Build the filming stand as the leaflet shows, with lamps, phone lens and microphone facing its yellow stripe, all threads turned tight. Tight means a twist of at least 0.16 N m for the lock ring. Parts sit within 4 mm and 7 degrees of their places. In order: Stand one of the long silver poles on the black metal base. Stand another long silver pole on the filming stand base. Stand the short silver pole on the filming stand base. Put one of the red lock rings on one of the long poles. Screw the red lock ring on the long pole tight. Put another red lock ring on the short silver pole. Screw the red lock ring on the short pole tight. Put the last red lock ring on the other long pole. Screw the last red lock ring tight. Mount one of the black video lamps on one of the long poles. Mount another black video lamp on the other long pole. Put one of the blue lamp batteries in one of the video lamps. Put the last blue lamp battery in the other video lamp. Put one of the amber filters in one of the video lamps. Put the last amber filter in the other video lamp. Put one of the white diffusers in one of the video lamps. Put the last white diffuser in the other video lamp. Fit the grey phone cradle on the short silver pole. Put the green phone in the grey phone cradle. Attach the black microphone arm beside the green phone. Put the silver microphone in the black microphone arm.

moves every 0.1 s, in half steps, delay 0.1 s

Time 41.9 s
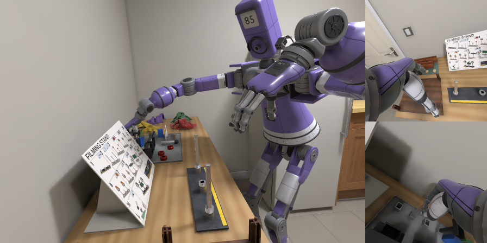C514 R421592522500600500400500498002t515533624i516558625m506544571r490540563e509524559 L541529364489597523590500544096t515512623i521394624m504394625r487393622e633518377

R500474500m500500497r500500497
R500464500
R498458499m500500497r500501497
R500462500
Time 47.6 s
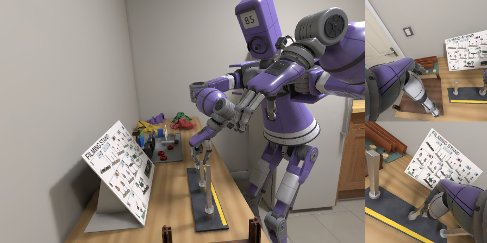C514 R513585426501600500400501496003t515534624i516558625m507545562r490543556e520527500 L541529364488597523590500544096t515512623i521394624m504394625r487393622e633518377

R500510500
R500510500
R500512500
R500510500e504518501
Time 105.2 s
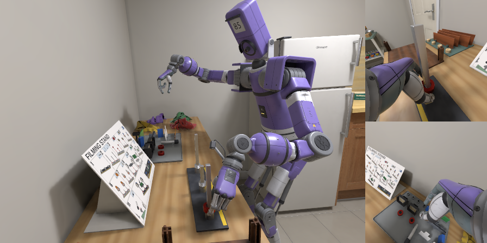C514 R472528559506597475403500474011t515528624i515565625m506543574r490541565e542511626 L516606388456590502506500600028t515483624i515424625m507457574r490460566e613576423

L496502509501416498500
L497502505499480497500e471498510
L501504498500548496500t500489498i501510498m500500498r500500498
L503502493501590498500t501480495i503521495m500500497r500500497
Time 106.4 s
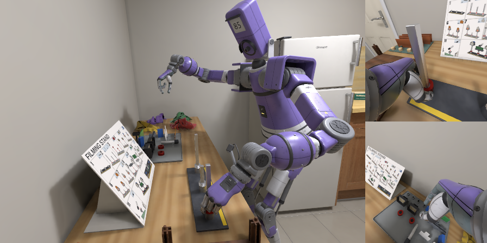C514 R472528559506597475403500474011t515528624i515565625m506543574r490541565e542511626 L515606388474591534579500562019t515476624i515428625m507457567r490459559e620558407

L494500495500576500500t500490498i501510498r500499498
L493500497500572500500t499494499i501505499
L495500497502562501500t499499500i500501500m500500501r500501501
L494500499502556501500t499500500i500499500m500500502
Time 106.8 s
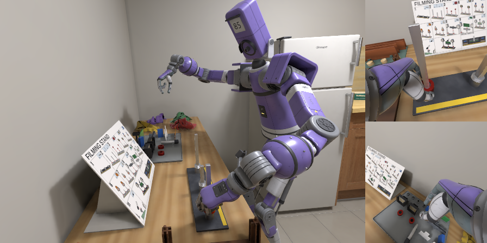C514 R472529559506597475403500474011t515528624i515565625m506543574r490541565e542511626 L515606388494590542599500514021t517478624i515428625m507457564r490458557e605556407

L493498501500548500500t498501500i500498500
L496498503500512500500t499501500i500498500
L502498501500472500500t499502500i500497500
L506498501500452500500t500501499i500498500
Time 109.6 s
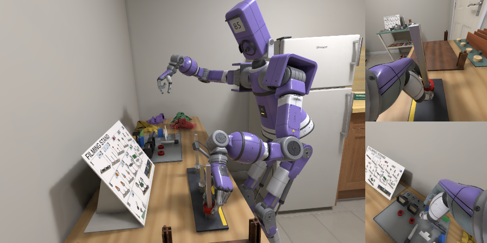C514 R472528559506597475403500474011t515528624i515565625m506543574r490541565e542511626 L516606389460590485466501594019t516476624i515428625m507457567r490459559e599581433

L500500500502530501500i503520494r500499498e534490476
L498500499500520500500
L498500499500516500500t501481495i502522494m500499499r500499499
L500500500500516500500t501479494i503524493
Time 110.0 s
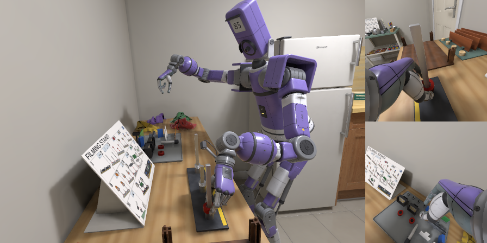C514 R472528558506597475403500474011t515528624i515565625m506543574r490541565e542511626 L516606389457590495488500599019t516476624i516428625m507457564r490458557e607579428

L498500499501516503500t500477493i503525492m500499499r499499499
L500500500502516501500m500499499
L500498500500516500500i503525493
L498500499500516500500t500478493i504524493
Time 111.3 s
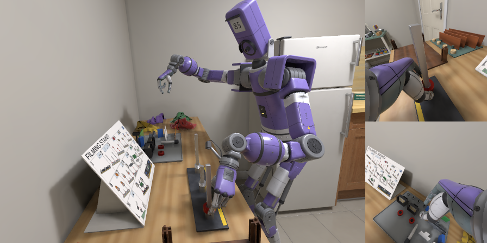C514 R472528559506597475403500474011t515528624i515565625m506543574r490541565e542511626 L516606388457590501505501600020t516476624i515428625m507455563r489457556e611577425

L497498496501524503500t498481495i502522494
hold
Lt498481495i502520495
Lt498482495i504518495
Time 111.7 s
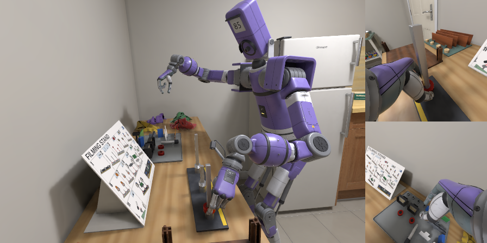C514 R472528559506597475403500474011t515528624i515565625m506543574r490541565e542511626 L515606388457590508518500598020t516477624i514429625m507455563r489457556e615576423

Lt498483496i504517496
Li503517496
Lt497484496i502516496
hold
L500498500
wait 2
L501498498500512500500
L501498498500520500500
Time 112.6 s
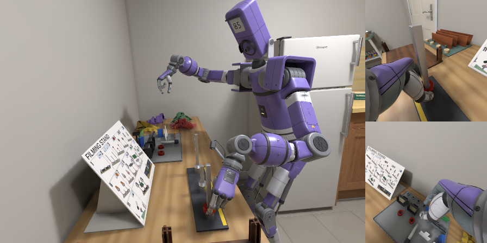C514 R472529559506597475403500474011t515528624i515565625m506543574r490541565e542511626 L515606388457590508519500598020t515477624i515429625m507455563r489457556e615576423

hold
L500498500500506500500
L500498500
hold
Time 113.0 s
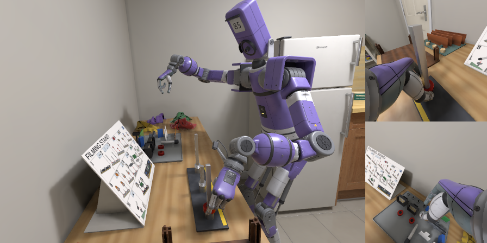C514 R472529559506597475403500474011t515528624i515565625m506543574r490541565e542511626 L515606388458590511526500596020t516477624i514429625m507455563r489457556e616574421

L501498498500504500500
L501498498500512500500
L501498498500518500500
L501498498500514500500
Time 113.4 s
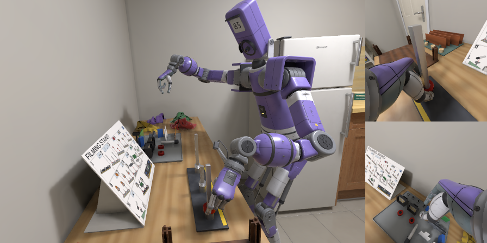C514 R472529559506597475403500474011t515528624i515565625m506543574r490541565e542511626 L515606388458590513531500595020t516477624i514429625m507455563r489457556e617573420

Lt495483495
hold
hold
L501498498500512500500
L501498498502520501500t495482495i504517496
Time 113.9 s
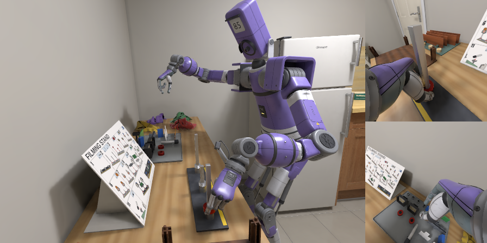C514 R472529559506597475403500474011t515528624i515565625m506543574r490541565e542511626 L515606388459590515535500594021t516478624i514429625m507455563r489457556e618572419

L501498498502516501500
Lt495481494i503518495
Li502518495
Lt498481495
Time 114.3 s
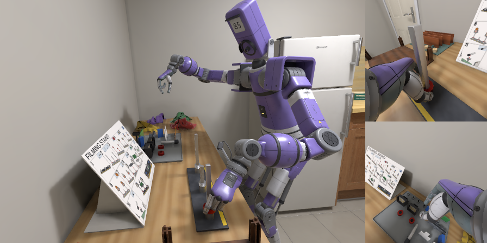C514 R472529559506597475403500474011t515528624i515565625m506543574r490541565e542511626 L515606388460590519543500590020t514477624i517430625m507455563r489457556e619570417

L500500500500500500500t498480495i502518495
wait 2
L503500499
L500500500500500500500
Lt500481495
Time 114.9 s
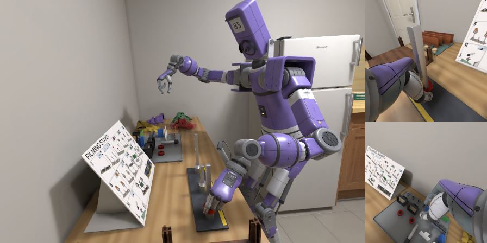C514 R472529559506597475403500474011t515528624i515565625m506543574r490541565e542511626 L514606388460589519543500590020t513477624i516430625m507455563r489457556e619570417

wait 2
Li502517495
Lt500491498i501508498
Lt500501500i500500501
Li500499500
Lt500501500i500499500
Lt500502500i500498500
Lt500503500i500497500
Lt501506500i500495500m500501505r500502504
Lt501504500m500502507r501503506
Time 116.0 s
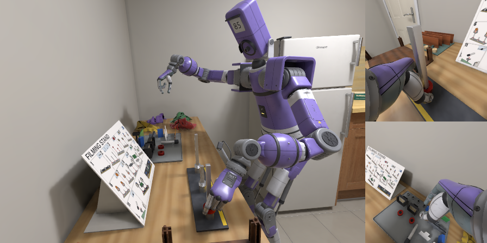C514 R472529559506597475403500474011t515528624i515565625m506543574r490541565e542511626 L515606388460589519543500590026t513481624i516426625m507455563r489457556e619570417

Lt501502500i499497500m500501508r501502508
Lt501500500m500500506
Lm500500504r500500504
Lm500500503
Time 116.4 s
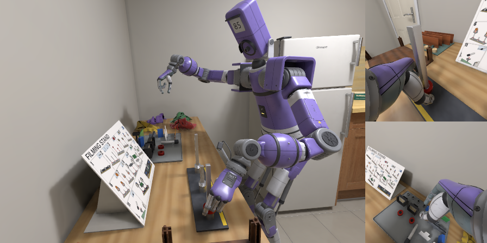C514 R472529559506597475403500474011t515528624i515565625m506543574r490541565e542511626 L515606388460589519543500590030t514484624i515423625m507457572r490460564e619570417

Lr500500502
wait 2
L506490496
L514476494499502497500
L520460490
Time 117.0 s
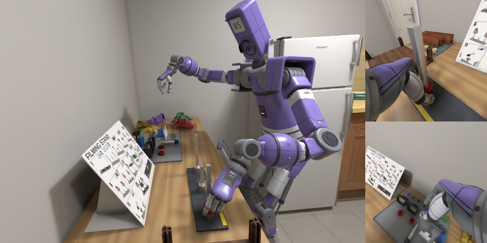C514 R472529559506597475403500474011t515528624i515565625m506543574r490541565e542511626 L515605388460589519543500590030t515484624i515423625m507457574r490460566e619570417

L526448488
L526436488
L523424489
L515408492
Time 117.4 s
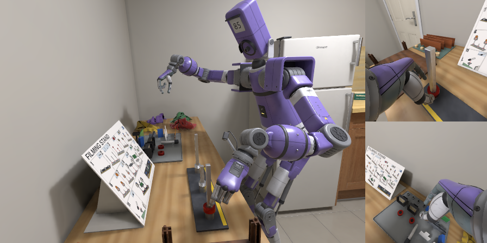C514 R472528559506597475403500474011t515528624i515565625m506543574r490541565e542511626 L520595386461590519544500590030t515484624i515422625m507457574r490460566e624565412

L505392498
L506386505500506500500
L516396517500512500500
L532406531496524498500
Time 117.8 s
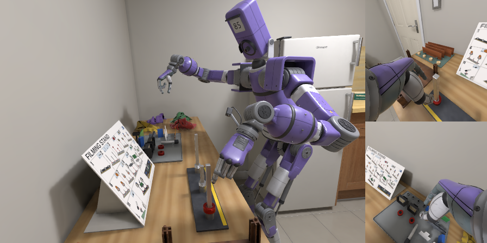C514 R472529559506597475403500474011t515528624i515565625m506543574r490541565e542511626 L522573385461590519545500589030t515484624i515422625m507457574r490460566e623557406

L547416545495538497500
L562430559495550496500
L572440571494558495500
L579446576492562494500
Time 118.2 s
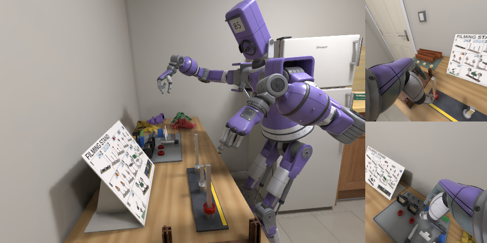C514 R472529559506597475403500474011t515528624i515565625m506543574r490541565e542511626 L532555395468591525565502576030t515484624i515422625m507457574r490460566e630550403

L580448579491564496500
L578450578494562495500
L580448579494564495500
L579450576494564495500
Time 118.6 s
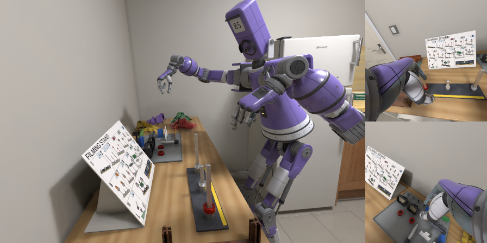C514 R472529559506597475403500474011t515528624i515565625m506543574r490541565e542511626 L549544411483594529592504540030t515484624i515422625m507457574r490460566e635551405

L578450578492564494500e502474487
L578448578492564494500e507458481
L579448580494564495500e502454481
L560462560495548496500
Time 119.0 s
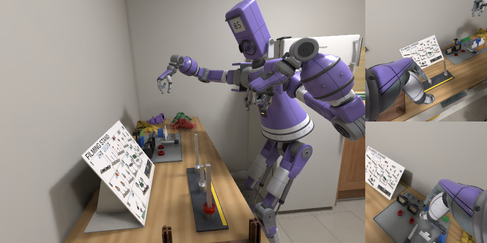C514 R472528559506597475403500474011t515528624i515565625m506543574r490541565e542511626 L567533427499596526600502495030t515484624i515422625m507457574r490460566e635546403

L527482526499522497500
hold
hold
hold
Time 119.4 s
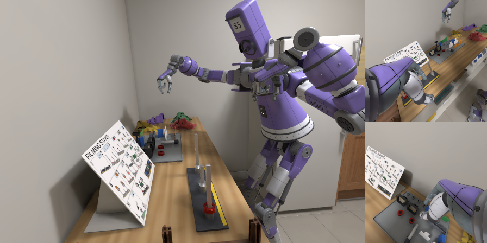C514 R472529559506597475403500474011t515528624i515565625m506543574r490541565e542511626 L575528435506597523596500474030t515484624i515422625m507457574r490460566e635542401

B500503502
B499510508
B499518516
B498524521
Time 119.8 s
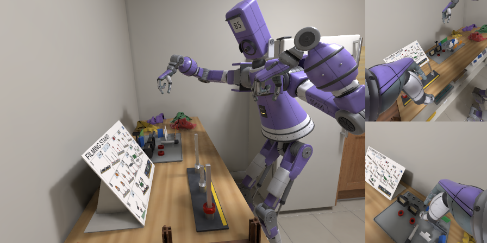C514 R472529557507597475404500474011t515528624i515565625m506543574r490541565e542511624 L576528434507597524597500474030t515484624i515422625m507457574r490460566e637542400

B498525521
B499520516
B500511509
B501506505
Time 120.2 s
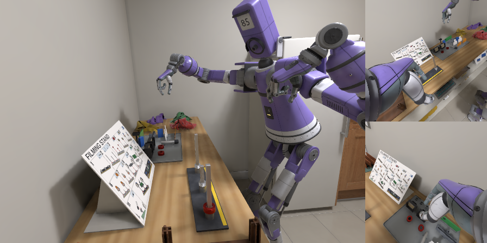C514 R474528537508597476405500468011t515528624i515565625m506543574r490541565e539511610 L585528421505597525598500480030t515484624i515422625m507457574r490460566e647542392

B503509508
B505517515
B506523521
B507524521
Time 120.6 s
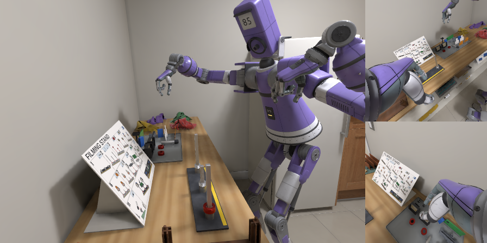C514 R474529531509597475406500466011t515528624i515565625m506543574r490541565e537511603 L587528417505597524598500483030t515484624i515422625m507457574r490460566e650542388

B506520517
B503510509
B503506506
B508510510
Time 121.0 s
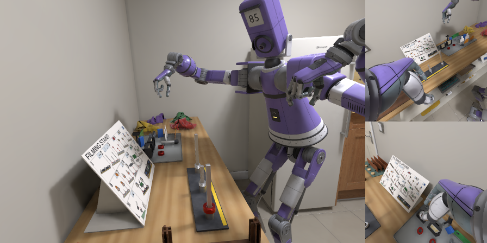C514 R474529513510597477408500461011t515528624i515565625m506543574r490541565e533511591 L593529405503597525599500488030t515484624i515422625m507457574r490460566e657542381

B514517518
B518522523
B516520521
B511513513
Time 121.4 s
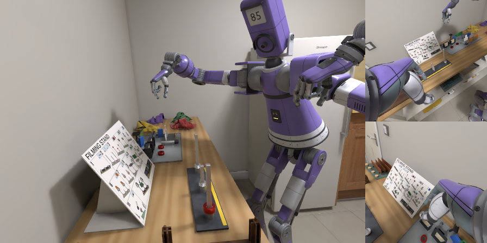C514 R471529499511597477410500457011t515528624i515565625m506543574r490541565e527511579 L595528397502597525600500492030t515484624i515422625m507457574r490460566e660542375

hold
hold
hold
hold
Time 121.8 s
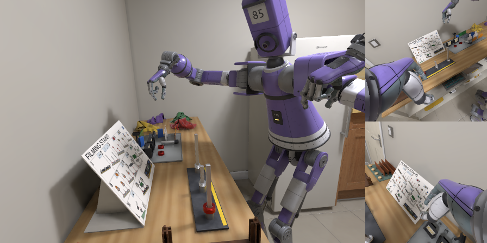C514 R470529492511597477411500455011t515528624i515565625m506543574r490541565e524511573 L596528393502597525600500494030t515484624i515422625m507457574r490460566e662542372

hold
hold
hold
E498501
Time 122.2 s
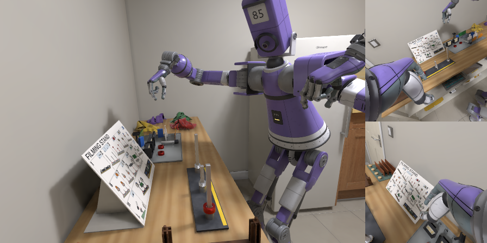C514 R470528492511597477411500455011t515528624i515565625m506543574r490541565e524511573 L596528393502597525600500494030t515484624i515422625m507457574r490460566e662542372

E481508
E452522
E417538
E391550
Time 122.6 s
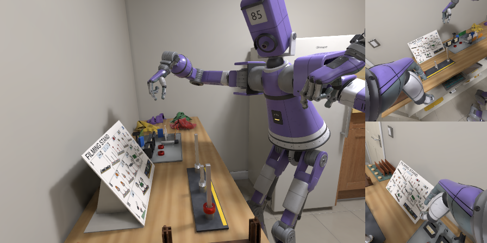C514 R470528492511597477411500455011t515528624i515565625m506543574r490541565e524511573 L596528393502597525600500494030t515484624i515422625m507457574r490460566e662542372

E381554
E391549
E419536
hold
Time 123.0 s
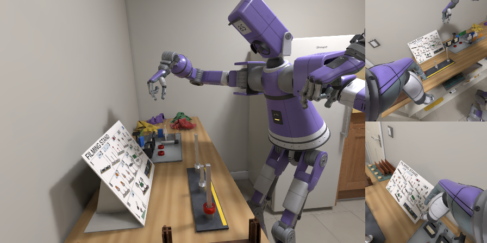C514 R470529492511597477411500455011t515528624i515565625m506543574r490541565e524511573 L596528393502597525600500494030t515484624i515422625m507457574r490460566e662542372

hold
hold
hold
hold
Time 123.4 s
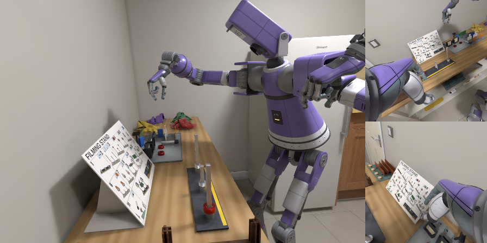C514 R470528492511597477411500455011t515528624i515565625m506543574r490541565e524511573 L596528393502597525600500494030t515484624i515422625m507457574r490460566e662542372

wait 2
R498524510498516500500t500495500i500506500
R497550522496536500500t500489500i500511500
R493578536494556500500t500486500i499514500
R491594542492568500500
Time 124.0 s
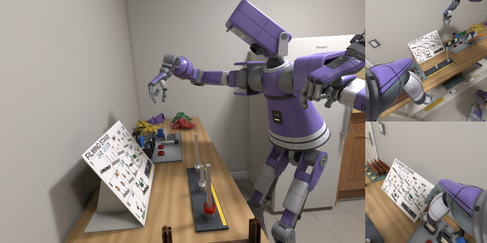C514 R469534494508596475406499466018t515523624i516570625m506543574r490541565e526512575 L596528393502597525600500494030t515484624i515422625m507457574r490460566e662542372

R492606546492574500500i500505500
R492606546492576500500
R491604544492576500500
R491606544492578500500
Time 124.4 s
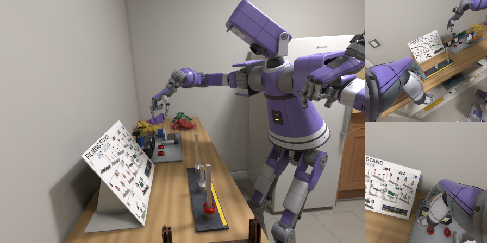C514 R467554503493595469401499517033t515513624i515580626m506543574r490541565e531517581 L596528393502597525600500494030t515484624i515422625m507457574r490460566e662542372

R493608544494578502500
R493604542496576506500e473532467
R491606542496576506500
R489604540496576506500
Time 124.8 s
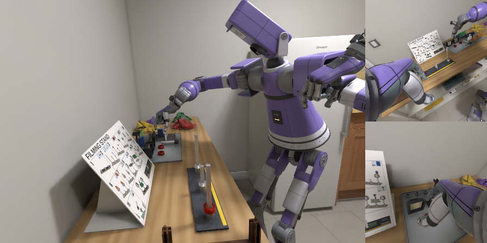C514 R465577513475593473426499567034t515513624i515580626m506543574r490541565e528523577 L596528393502597525600500494030t515484624i515422625m507457574r490460566e662542372

R491608540496576506500
R491604538496574506500
R493588528498558504500
R497572518500538504500
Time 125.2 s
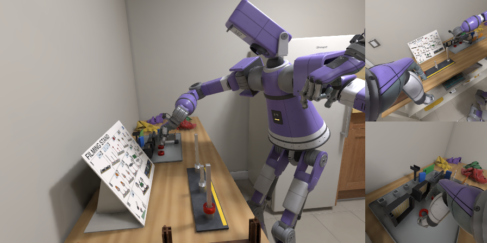C514 R462598522459591488470500595034t515513624i515580626m506543574r490541565e522534566 L596528393502597525600500494030t515484624i515422625m507457574r490460566e662542372

R498538508500518502500
R500514504
hold
hold
